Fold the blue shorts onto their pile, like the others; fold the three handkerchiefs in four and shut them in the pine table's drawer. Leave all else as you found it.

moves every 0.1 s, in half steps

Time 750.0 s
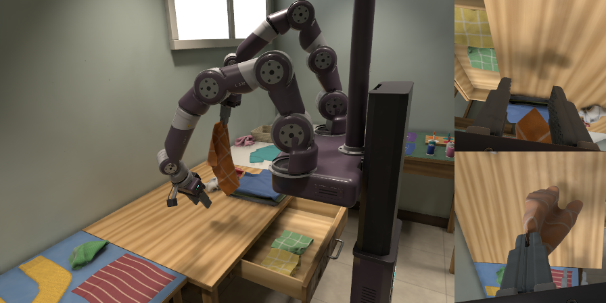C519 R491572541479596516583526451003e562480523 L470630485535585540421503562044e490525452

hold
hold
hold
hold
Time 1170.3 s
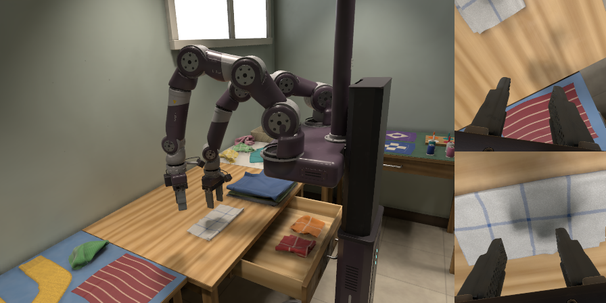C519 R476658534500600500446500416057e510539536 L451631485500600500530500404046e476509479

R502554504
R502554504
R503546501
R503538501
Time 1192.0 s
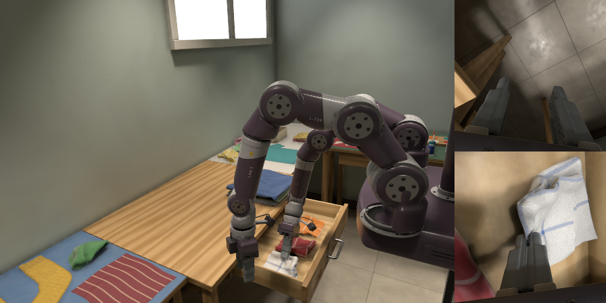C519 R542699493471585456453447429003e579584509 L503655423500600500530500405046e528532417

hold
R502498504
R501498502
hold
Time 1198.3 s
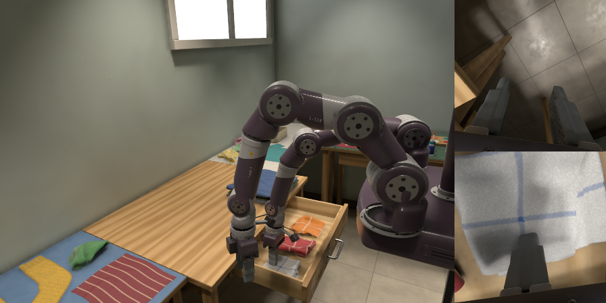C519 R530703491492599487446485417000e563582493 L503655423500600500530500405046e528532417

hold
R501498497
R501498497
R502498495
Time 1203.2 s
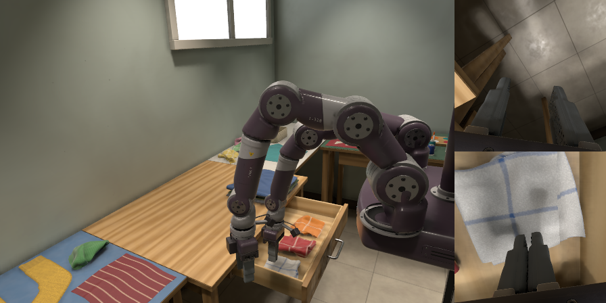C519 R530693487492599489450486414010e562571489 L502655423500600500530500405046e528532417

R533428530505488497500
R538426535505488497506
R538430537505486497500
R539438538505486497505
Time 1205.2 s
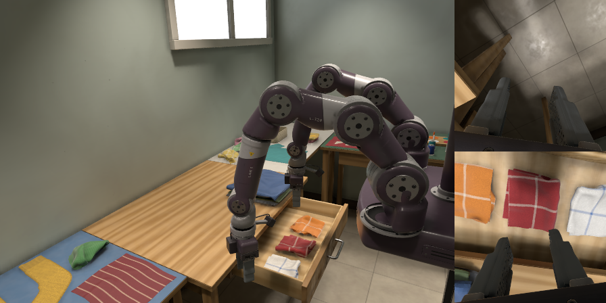C519 R559654519500600500477500403043e582531507 L503655423500600500530500405046e528533417

B496501500
B485504500
R504498498500500500500 B471507499
B459510499
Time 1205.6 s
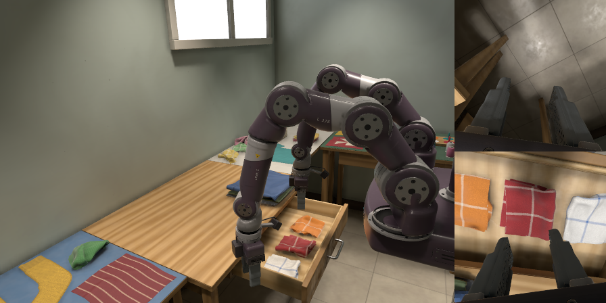C519 R564654513501600500477500403043e587531502 L508655417500600500530499404046e533532412

B450512499
B446513499
B449513499
B457511499
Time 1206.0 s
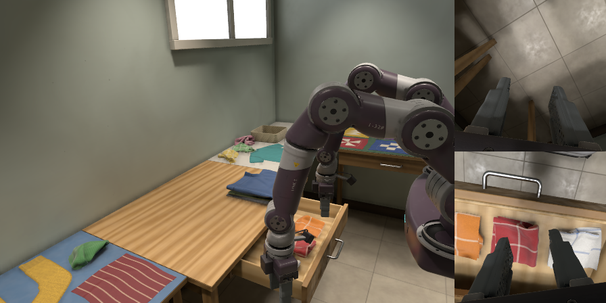C519 R582653496500600500477500403043e603531486 L525654399500600500529500404046e548532395

B468508500
B483504500
hold
hold
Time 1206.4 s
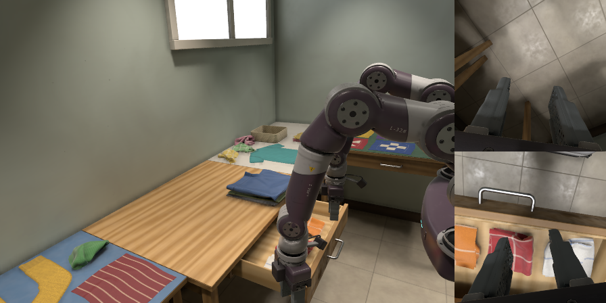C519 R586654491500600500477500403043e609531479 L529654395500600500529500404046e555533389

hold
hold
hold
hold
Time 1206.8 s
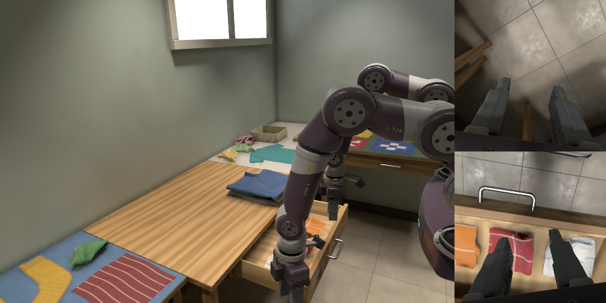C519 R586654491500600500477500403043e609531479 L529655395500600500529500404046e555532389

R502498499
hold
hold
hold
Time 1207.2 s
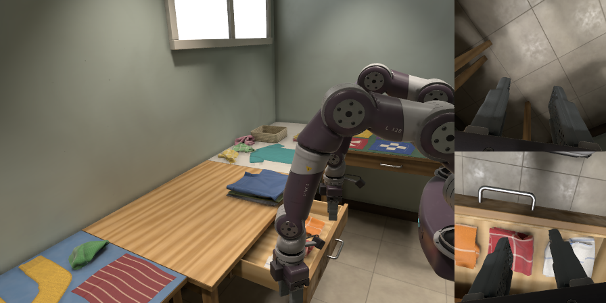C519 R585654491500600500477500403043e609531479 L529655395500600500529500404046e554533389

R504504498 L504504498
R502518499e498520501 L502518499e498520501
R500534500e498536501 L500534500e498536501
R503546501e496546502 L503544501e498546501
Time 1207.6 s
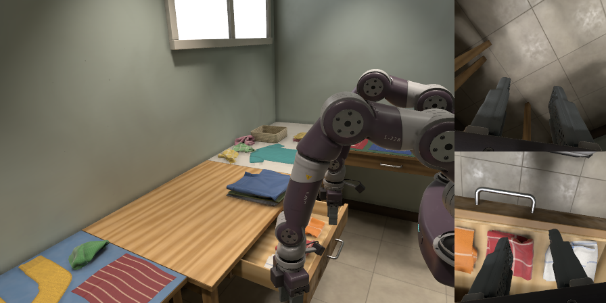C519 R585659491500600500477500403043e608536479 L529660395500600500529500404046e554537389

R503544501e498546501 L503544501e498544501
R502542499e500546500 L502544499e498546501
R502536499e502540499 L504536498e502540499
R502524499e505530497 L504522498e506528499
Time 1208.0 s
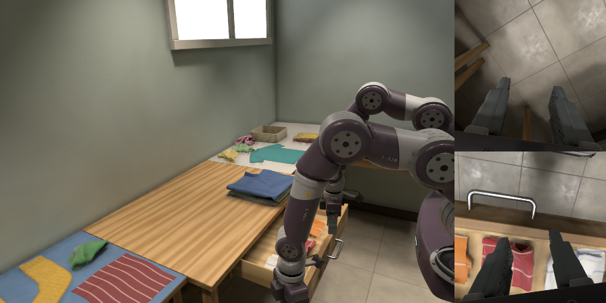C519 R585669491500600500477500403043e608545480 L529669395500600500529500404046e554546389

hold
hold
L501498502
hold
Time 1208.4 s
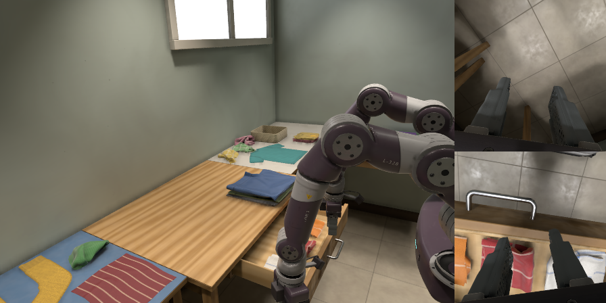C519 R585669491500600500477500403043e609547479 L529670395500600500529500404046e555548389

hold
R486506512500500500492
R469514522500500500477 L502498499
R452524533
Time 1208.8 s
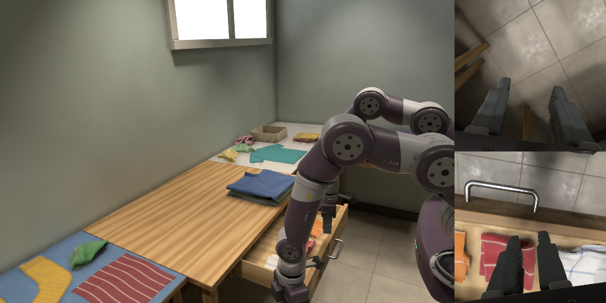C519 R582671494501600500477500403020e607549481 L529670395500600500529500404046e555548389

R442532540501500502488
R445536538
R455538531501500502494
R469540522
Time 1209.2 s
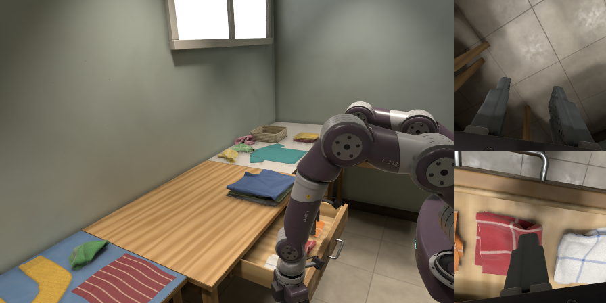C519 R569680502501600500477500403000e602561485 L529670395500600500529500404046e555548389

R480542514
R487546511
R491548509
R494546505
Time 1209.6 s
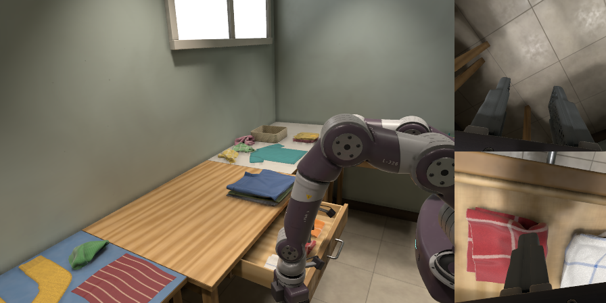C519 R566690505500600500477500403000e599572487 L529670395500600500529500404046e555548389

R497542504
R501536502
R503528501
R503524501
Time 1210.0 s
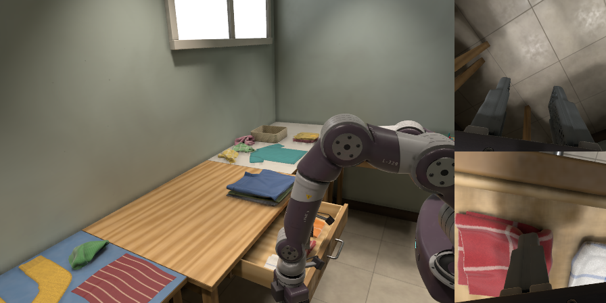C519 R566697505500600500477500403000e597579488 L529670395500600500529500404046e555548389

R503522501
R501518502
R504514503
R504508504
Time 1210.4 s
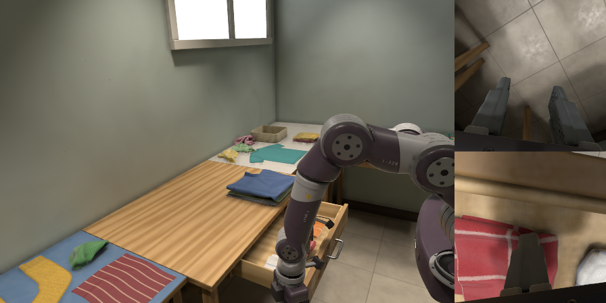C519 R566702506500600500477500403000e597584488 L529670395500600500529500404046e555548389

R504504504
R508502507
R509502509
R506500508
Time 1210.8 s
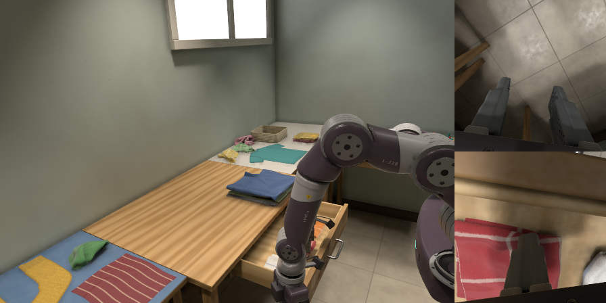C519 R567703507500600500477500403000e598584490 L529670395500600500529500404046e555548389

R505496506500498500500
R504488504
R504478500500500500510
R504468498500498500506
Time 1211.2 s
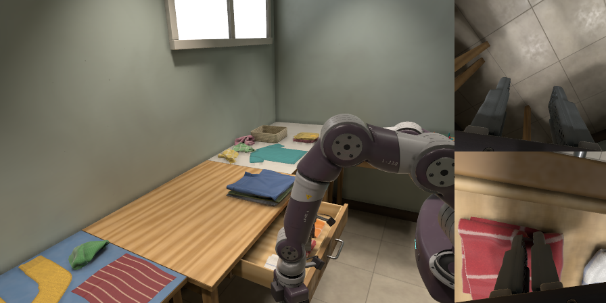C519 R568700508500600500478500403009e598582490 L529670395500600500529500404046e555548389

R504462500500496500500
R506456499500492500507
R510452497500488500512
R514444497500488500500
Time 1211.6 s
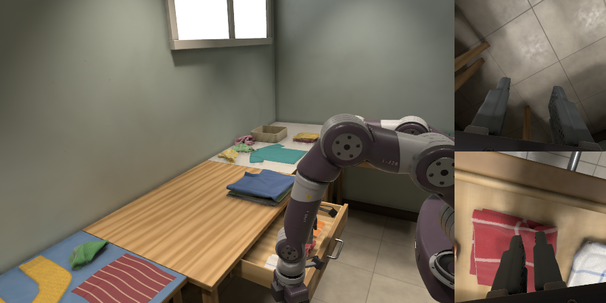C519 R569690508499600501484500401014e600573489 L529670395500600500529500404046e555548389

R519436497499488498504
R518436496499488498500
R516442496500490500500
R514454497500492500500
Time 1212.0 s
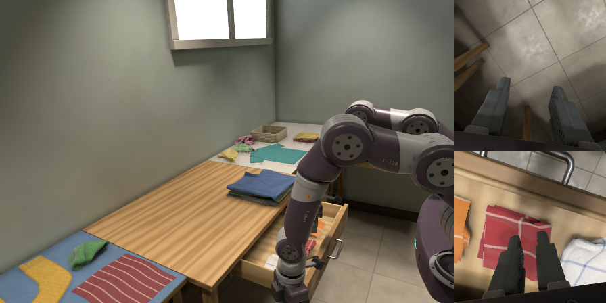C519 R572678507499600501492501400018e604561488 L529670395500600500529500404046e555548389

R511466499499494498500
R506482499
R504494498499500498503
R502498499
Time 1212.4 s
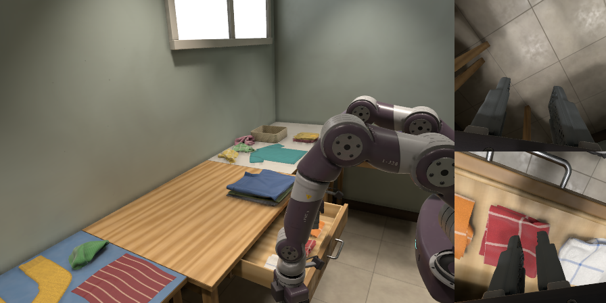C519 R574674507500600500494500400018e606557487 L529670395500600500529500404046e555548389

hold
hold
R502498499501500502503
R502498499501500502503
hold
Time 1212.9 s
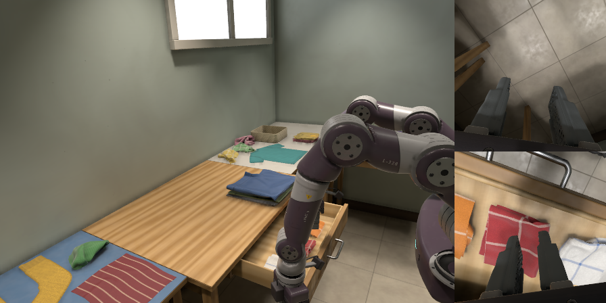C519 R574674507500600501494501400021e606557487 L529670395500600500529500404046e555548389

hold
R511500495502494504500
R521500489504488507500
R534498483507484510503
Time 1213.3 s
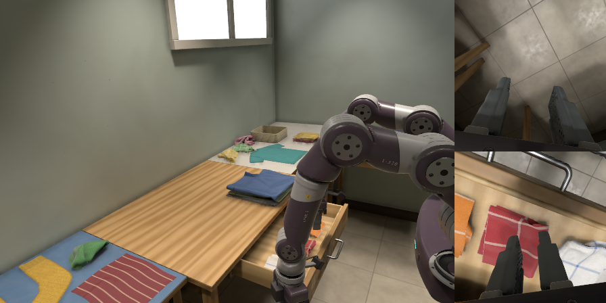C519 R576674506497600502499502400021e607555487 L529670395500600500529500404046e555548389

R540498478509478513504
R542500477509476513500
R541500479511476513500
R539502480513476513500
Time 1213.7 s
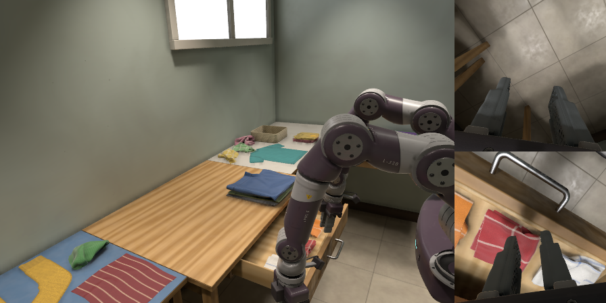C519 R583674501488599507513509401025e611551485 L529670395500600500529500404046e555548389

R536502482513476513505
R534500483513476512500
R530502485514478511500
R528502488517478512500
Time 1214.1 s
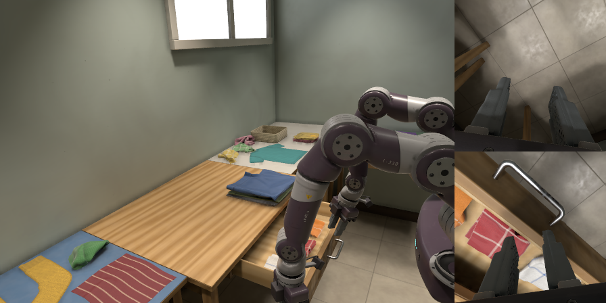C519 R591675497475596515531522408030e613550483 L529670395500600500529500404046e554548389

R526502489517478512500
R522504491517478512500
R519506493517480512500
R520508495520480513500
